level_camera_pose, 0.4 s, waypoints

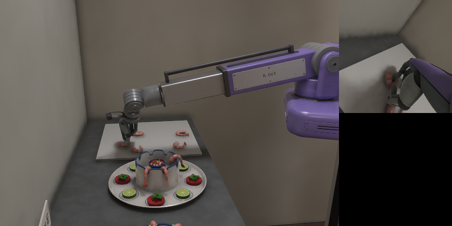R -180 502 1158, 0 100 0, -32 0 95, 9, tips 18 28 104, 17 68 106, 6 36 86, -8 31 78, -18 32 70. Base. Camera 532, 0 31 95, 100 1 0
R455625539500600500468500595009t500500500i500500500m500500500r500500500l500500500 B500500500

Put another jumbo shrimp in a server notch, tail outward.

R455631540500600500468500595009r500500499
